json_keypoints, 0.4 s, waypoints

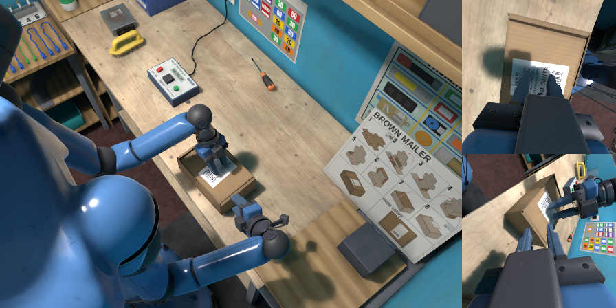R 389 -202 149, 27 79 -55, 34 46 82, 30. L 464 -59 104, -3 -34 -94, -99 12 -1, 34. Base. Camera 56 -467 1188, 38 33 -87, 66 -75 0
{"right": {"points": [357.4, -297.1, 215.4, 380.9, -213.8, 128.5, 397.7, -190.7, 169.6]}, "left": {"points": [468.3, -18.5, 216.7, 437.6, -55.8, 103.6, 491.2, -62.3, 104.0]}, "base": [0.0, 0.0, 0.000]}

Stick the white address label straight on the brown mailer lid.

{"right": {"points": [358.1, -296.3, 215.3, 381.4, -213.1, 128.3, 398.3, -190.0, 169.4]}, "left": {"points": [467.7, -18.3, 204.4, 436.2, -54.9, 91.3, 489.8, -61.4, 91.4]}, "base": [0.0, -0.2, 0.000]}
